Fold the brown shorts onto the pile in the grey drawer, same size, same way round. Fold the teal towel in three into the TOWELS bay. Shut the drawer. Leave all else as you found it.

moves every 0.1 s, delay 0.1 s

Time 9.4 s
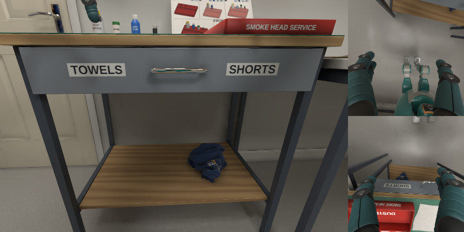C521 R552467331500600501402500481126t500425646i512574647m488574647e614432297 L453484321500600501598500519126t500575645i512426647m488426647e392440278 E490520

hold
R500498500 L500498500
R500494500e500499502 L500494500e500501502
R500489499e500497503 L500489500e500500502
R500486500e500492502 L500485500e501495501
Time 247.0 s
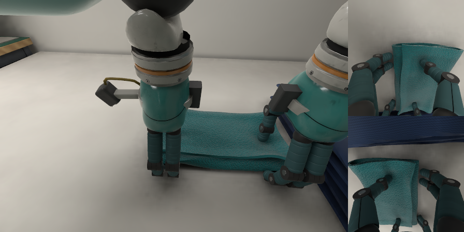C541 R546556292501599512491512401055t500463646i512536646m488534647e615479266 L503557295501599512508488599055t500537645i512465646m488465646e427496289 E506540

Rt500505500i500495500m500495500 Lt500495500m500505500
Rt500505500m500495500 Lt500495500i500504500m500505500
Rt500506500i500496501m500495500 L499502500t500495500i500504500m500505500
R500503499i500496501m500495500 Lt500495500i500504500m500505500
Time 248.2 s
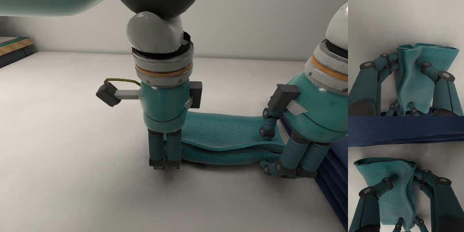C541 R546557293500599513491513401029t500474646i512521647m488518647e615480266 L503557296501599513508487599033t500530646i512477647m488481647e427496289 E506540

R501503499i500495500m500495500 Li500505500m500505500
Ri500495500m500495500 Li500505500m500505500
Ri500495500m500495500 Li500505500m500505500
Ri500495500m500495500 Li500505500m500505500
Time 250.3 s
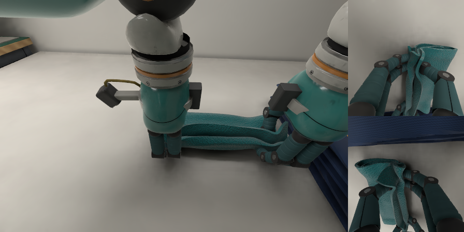C541 R546556293500599513492513401006t500475645i512499644m488498645e615479266 L503557296502599513508487599007t500526644i512501644m488503645e427496289 E506540

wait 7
R501503498 L499504500
hold
L499503499
hold
L499503500
hold
R501504499
hold
Rt500526489
R501503498
hold
hold
R501499500 L499498501
R502493502498500499500 L499492503
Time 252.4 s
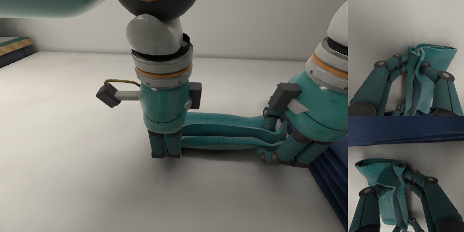C541 R546556293500599513492513401006t500475645i512499644m488497645e615479266 L503557296502599513508487599007t500526644i512501644m488503645e426496289 E506540

R502486505 L500485506
R501480507 L500479508499500501500
R501479510 L500478510
R501480513499500499500 L500479513499500500500
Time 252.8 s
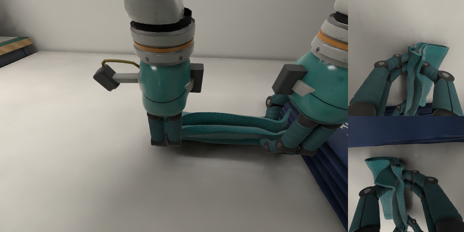C541 R546550295501599512492512401006t500475645i512499644m488497645e615476266 L503551298501599512508488599006t500525644i512501644m488503645e427492290 E506540

R501481515498500499500 L500481515498500500500
R501482515 L500481516
R501483515499501500500 L500482515
R501482515499501500500 L501482515499500500500
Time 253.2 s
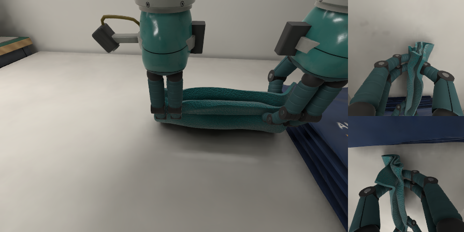C541 R546541301502600510492510401006t500475645i512499644m488498645e614470268 L503540305501600510508490599006t500525644i512501644m488503645e427485293 E506540

R501481515499500500500 L501481516
R500481514499500500500 L500480515499500500500
R498480511499500500500 L498480511499500501500
R497479507499500500500e495486503 L496479508499500501500
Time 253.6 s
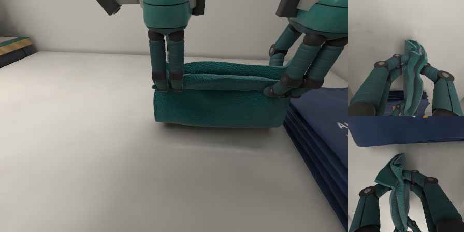C541 R546532308502600508491508401006t500476645i512499644m488498645e612466270 L503532311501600508508492599006t500525644i512501644m488503645e428480294 E506540

R496478506499500500500 L495478507499500500500
R496478505499500500500 L495477506
R496483504 L496483504499500500500
R498487503 L497487503
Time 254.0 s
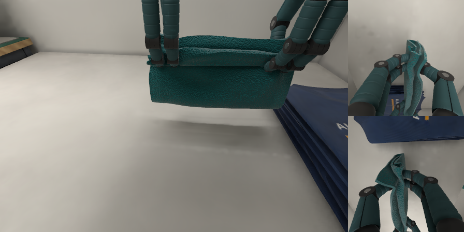C541 R544524310501600507491507401006t500476645i512499644m488498645e610462271 L501523313501600507509493599006t500525644i512501645m488503645e428476294 E506540

R499494502499500500500
R500498501 L500498501i500516491
hold
L500500500
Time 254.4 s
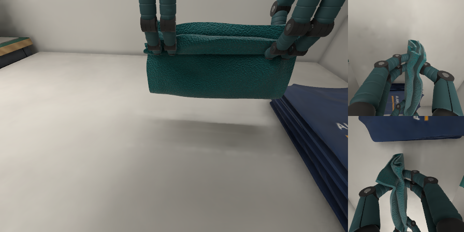C541 R544520311501600506492506401006t500476645i512499644m488498645e609460272 L501520314500600506508494599006t500525644i512501645m488503645e428473295 E506540

hold
hold
hold
hold
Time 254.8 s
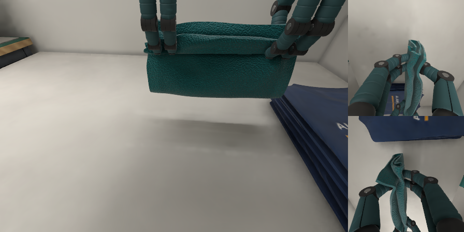C541 R544520311501600506492506401006t500476645i512499644m488498645e609460272 L501520314500600506508494599006t500525644i512501645m488503645e428474294 E506540

hold
hold
hold
hold
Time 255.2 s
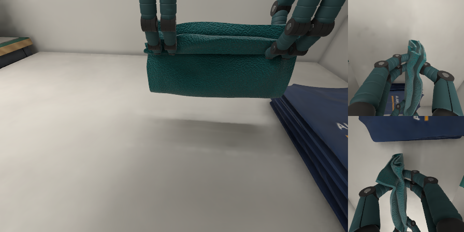C541 R544520311501600506492506401006t500476645i512499644m488498645e609460272 L501520314500600506508494599006t500525644i512501645m488503645e428474294 E506540

hold
hold
hold
hold
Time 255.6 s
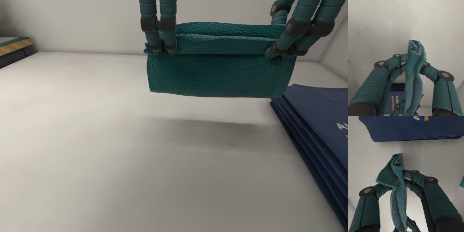C541 R544520311501600506492506401006t500476645i512499644m488498645e609460272 L501520314500600506508494599006t500525644i512501645m488503645e428474294 E506540

hold
hold
hold
hold
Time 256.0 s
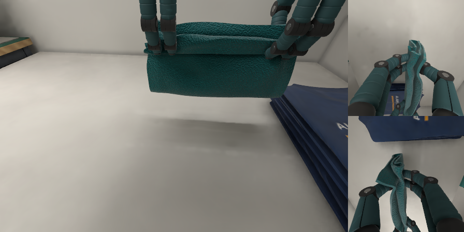C541 R544520311501600506492506401006t500476645i512499644m488498645e609460272 L501520314500600506508494599006t500525644i512501645m488503645e428474294 E506540

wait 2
B499502500
B497504500
B495507500
B493509500
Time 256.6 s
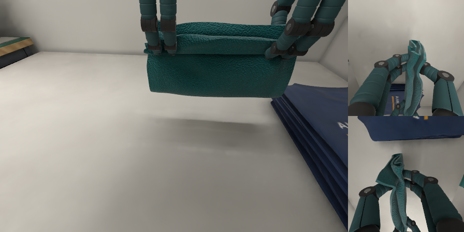C541 R544520311501600506492506401006t500476645i512499644m488498645e609460272 L501520314500600506508494599006t500525644i512501645m488503645e428474295 E506540

B491512500
B490514500
B489516500
B487518500
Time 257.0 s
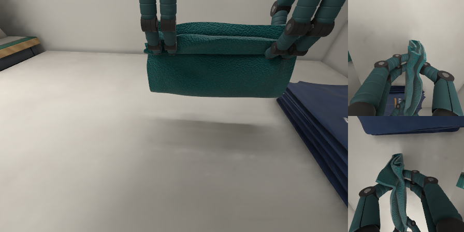C541 R544520311501600506492506401006t500476645i512499644m488498645e609460272 L501520314500600506508494599006t500525644i512501645m488503645e428474294 E506540

B485521501
B484523501
B483525500
B481526500
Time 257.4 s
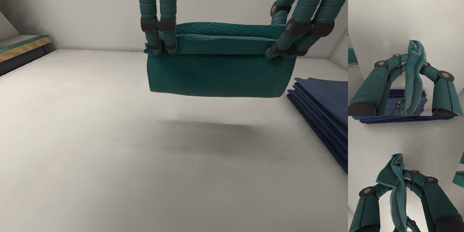C541 R544520311501600506492506401006t500476645i512499644m488498645e610460273 L501520314500600506508494599006t500525644i512501645m488503645e429474295 E506540

B480528500
B479530500
B478532500
B476533501
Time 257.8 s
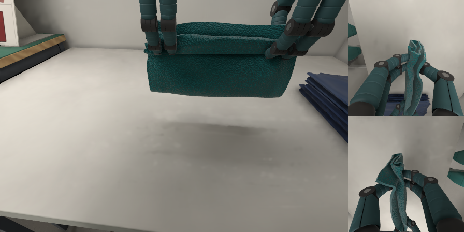C541 R544520311501600506492506401006t500476645i512499644m488498645e611460273 L501520314500600506508494599006t500525644i512501645m488503645e429474296 E506540

B475534501
B475536500
B475537500
B474537500
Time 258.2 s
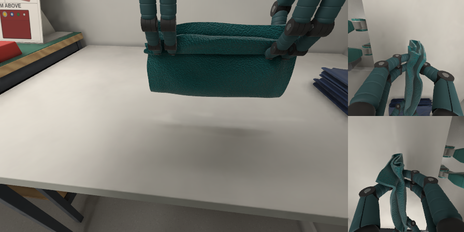C541 R544520311501600506492506401006t500476645i512499644m488498645e609460272 L501520314500600506508494599006t500525644i512501645m488503645e428474295 E506540

B473538500
B472539501
B472540501
B472540500
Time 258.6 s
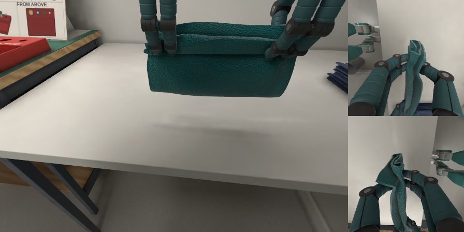C541 R544520311501600506492506401006t500476645i512499644m488498645e611460273 L501520314500600506508494599006t500525644i512501645m488503645e430474296 E506540

R500500500 B472540500
B472539501
B472539501
B472539500
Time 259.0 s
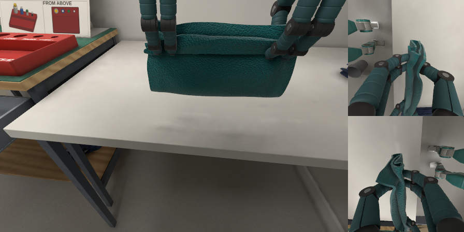C541 R544520310501600506492506401006t500476645i512499644m488498645e611460273 L501520314500600506508494599006t500525644i512501645m488503645e430474296 E506540

B472539500
B473538500
B474538500
B474537500
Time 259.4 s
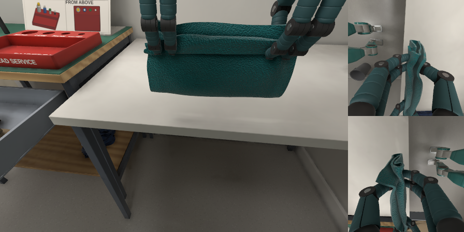C541 R544520311501600506492506401006t500476645i512499644m488498645e609460272 L501520314500600506508494599006t500525644i512501645m488503645e427474295 E506540

B475535501
B476534501
B477533500
B478531500
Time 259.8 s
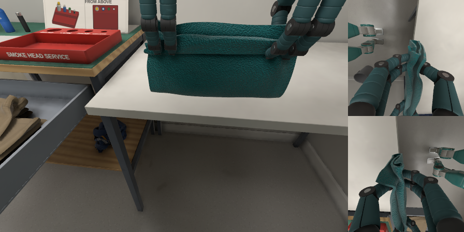C541 R544520311501600506492506401006t500476645i512499644m488498645e609460272 L501520314500600506509494599006t500525644i512501645m488503645e428474295 E506540

B479530500
B480528500
B481527500
B482525501
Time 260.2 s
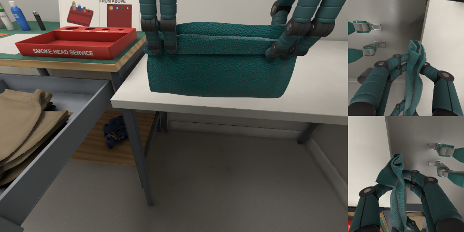C541 R544520311501600506492506401006t500476645i512499644m488498645e609460272 L501520314500600506508494599006t500525644i512501645m488503645e428474295 E506540

B484522501
B486520500
B487518500
B489516500
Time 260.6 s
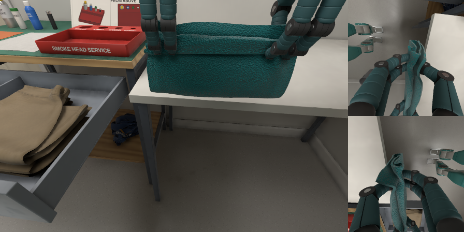C541 R544520310501600506492506401006t500476645i512499644m488498645e609460272 L501520314500600506509494599006t500525644i512501645m488503645e428474294 E506540

B490514500
B492512500
B494509500
B495506500
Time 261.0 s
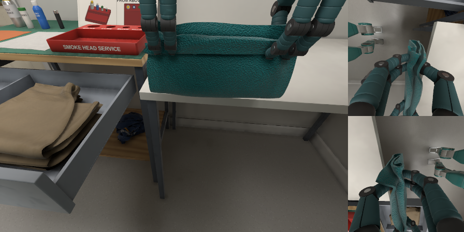C541 R544520311501600506492506401006t500476645i512499644m488498645e609460272 L501520314501600506509494599006t500525644i512501645m488503645e428474295 E506540

B497504500
hold
B500501500
B500502500
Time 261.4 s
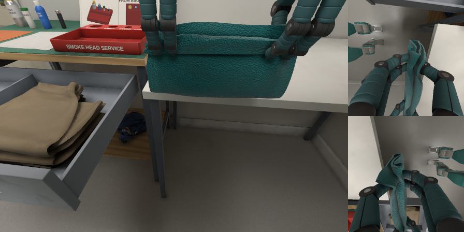C541 R544520311501600506492506401006t500476645i512499644m488498645e609460272 L501520314501600506508494599006t500525644i512501645m488503645e428474295 E506540

B500504500
B499506500
B499507500
B499509500
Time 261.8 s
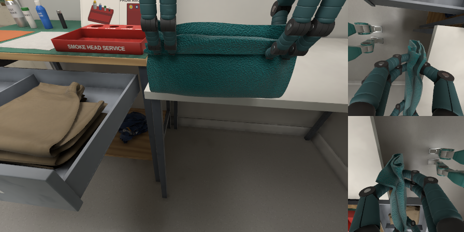C541 R544520311501600506492506401006t500476645i512499644m488498645e609460272 L501520314500600506508494599006t500525644i512501645m488503645e428474295 E506540

B500511500
B500512500
B499513500
B499515500
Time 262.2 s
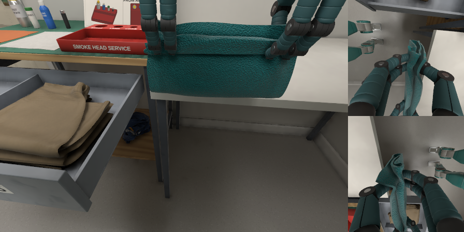C541 R544520310501600506492506401006t500476645i512499644m488498645e609460271 L501520314500600506509494599006t500525644i512501645m488503645e428474294 E506540

B499517500
B499518500
B499520500
B499521500
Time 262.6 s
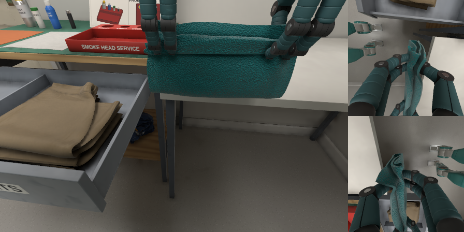C541 R544520311501600506492506401006t500476645i512499644m488498645e609460272 L501520314500600506509494599006t500525644i512501645m488503645e427474294 E506540

B499522500
B499524500
B499526500
B499526500
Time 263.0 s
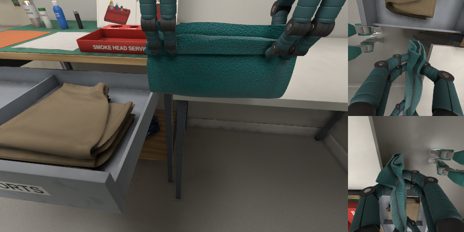C541 R544520311501600506492506401006t500476645i512499644m488498645e609460272 L501520314500600506508494599006t500525644i512501645m488503645e427474294 E506540

B499528500
B499529500
B499530500
B498531500
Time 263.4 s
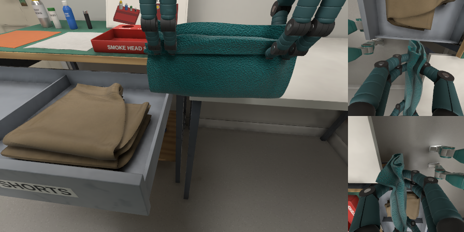C541 R544520311501600506492506401006t500476645i512499644m488498645e609460272 L501520314500600506508494599006t500525644i512501645m488503645e428474294 E506540

B498532500
B499533500
B499534500
B498534499
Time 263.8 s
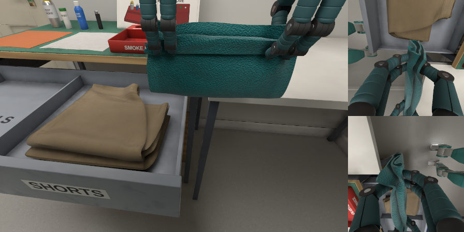C541 R544520311501600506492506401006t500476645i512499644m488498645e611460272 L501520314500600506508494599006t500525644i512501645m488503645e429474294 E506540

B498535499
B498536500
B499537500
B499538500
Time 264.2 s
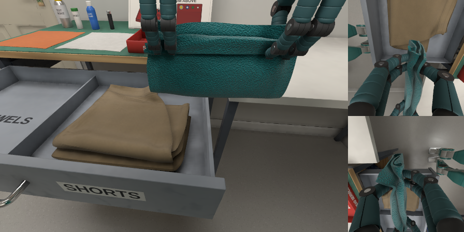C541 R544520311501600506492506401006t500476645i512499644m488498645e611460272 L501520314500600506508494599006t500525644i512501645m488503645e429474295 E506540

B498539500
B498539500
B498539500
B498540500
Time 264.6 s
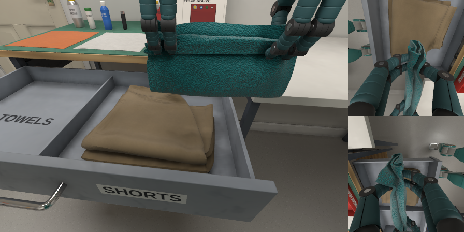C541 R544520311501600506492506401006t500476645i512499644m488498645e611460272 L501520314500600506508494599006t500525644i512501645m488503645e430474294 E506540

B498540500
B498540500
B498541500
B498541500
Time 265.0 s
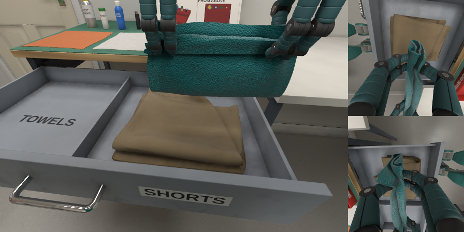C541 R544520311501600506492506401006t500476645i512499644m488498645e611460271 L501520314500600506508494599006t500525644i512501645m488503645e430474294 E506540

B499540500
B499540500
B498541499
B498540499
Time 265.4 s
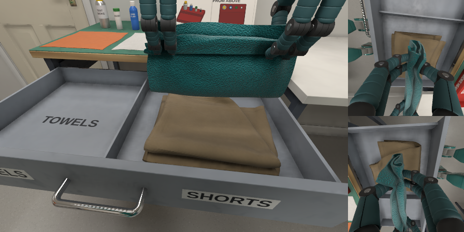C541 R544520310501600506492506401006t500476645i512499644m488498645e609460271 L501520314500600506508494599006t500525644i512501645m488503645e427474294 E506540

B498540500
L500500500 B498540500
B498539500
B498539500
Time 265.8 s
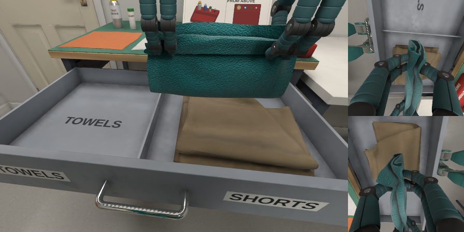C541 R544520310501600506492506401006t500476645i512499644m488498645e609460272 L501520314500600506509494599006t500525644i512501645m488503645e428474294 E506540

B498539500
B498538500
B499538500
B499537500
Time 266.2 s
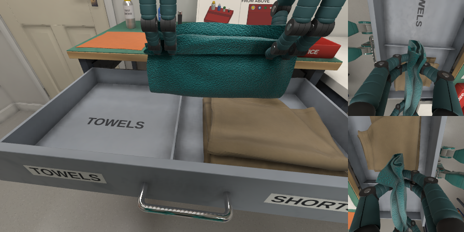C541 R544520311501600506492506401006t500476645i512499644m488498645e609460272 L501520314500600506509494599006t500525644i512501645m488503645e428474295 E506540

B498536500
B498534500
B498534500
B499533500
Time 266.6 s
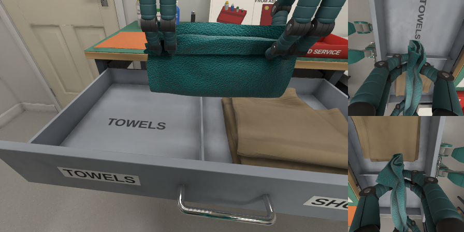C541 R544520311501600506492506401006t500476645i512499644m488498645e611460272 L501520314500600506508494599006t500525644i512501645m488503645e429474294 E506540

B499532500
B499532500
B498531499
B498529499
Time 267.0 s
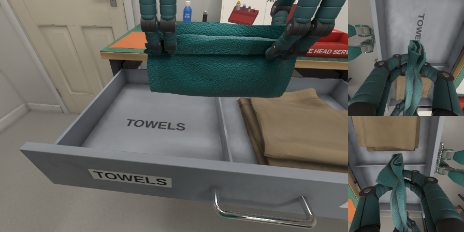C541 R544520310501600506492506401006t500476645i512499644m488498645e611460271 L501520314500600506508494599006t500525644i512501645m488503645e429474294 E506540

B499528500
B499526500
B499525500
B499524500
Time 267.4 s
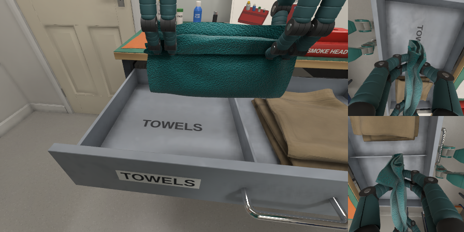C541 R544520310501600506492506401006t500476645i512499644m488498645e609460271 L501520314500600506508494599006t500525644i512501645m488503645e428474294 E506540

B499523500
B499522500
B499520500
B499518500
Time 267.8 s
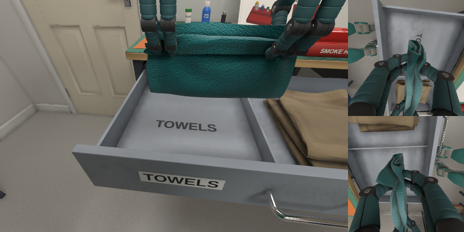C541 R544520310501600506492506401006t500476645i512499644m488498645e610460272 L501520314500600506508494599006t500525644i512501645m488503645e429474294 E506540

B499517500
B499516500
B500514500
B500512500
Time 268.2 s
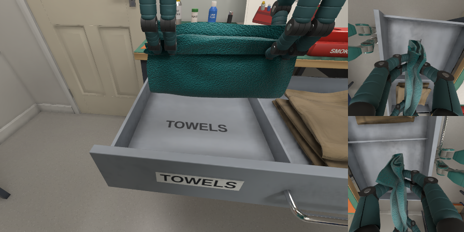C541 R544520311501600506492506401006t500476645i512499644m488498645e610460272 L501520314500600506508494599006t500525644i512501645m488503645e428474294 E506540

B499510500
B499509500
B500508500
B500506500
